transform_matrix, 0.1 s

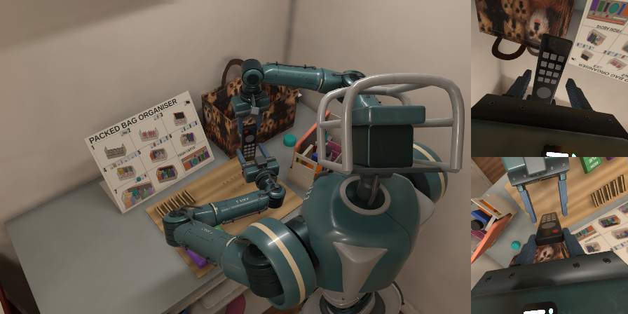R 515 -64 304, 0 0 -100, 26 97 0, 51. L 492 -54 224, 96 -26 -2, 26 96 -1, 69. Base. Camera -213 490 1102, 58 -40 -72, -56 -83 1
right matrix: -0.966 0.260 0.003 0.515 0.260 0.966 0.003 -0.064 -0.002 0.004 -1.000 0.304; gripper: 0.051
left matrix: -0.017 0.264 0.964 0.492 -0.004 0.964 -0.264 -0.054 -1.000 -0.008 -0.015 0.224; gripper: 0.069
base: 0.000 0.000 0.000

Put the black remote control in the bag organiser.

right matrix: -0.971 0.239 0.003 0.513 0.239 0.971 0.003 -0.067 -0.002 0.004 -1.000 0.306; gripper: 0.041
left matrix: -0.164 0.236 0.958 0.468 0.012 0.971 -0.237 -0.029 -0.986 -0.028 -0.162 0.212
